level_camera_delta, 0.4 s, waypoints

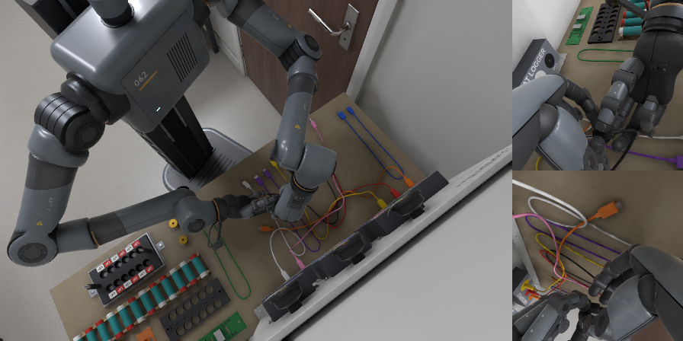R -14 809 193, 94 -22 26, 19 97 16, 25, tips 17 26 124, 25 67 125, 6 67 125, -13 40 66. L 3 811 187, -15 95 29, 31 -23 92, 1, tips 17 -32 107, 25 -55 110, 6 -45 63, -14 -43 56. Base. Camera 911, -7 94 33, 100 8 0

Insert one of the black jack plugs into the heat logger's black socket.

R500500500500500500489t500506500i500495500m500494500r500500500 L500500500500500500499t503495498i500506496m500500501r500501501 B500500500
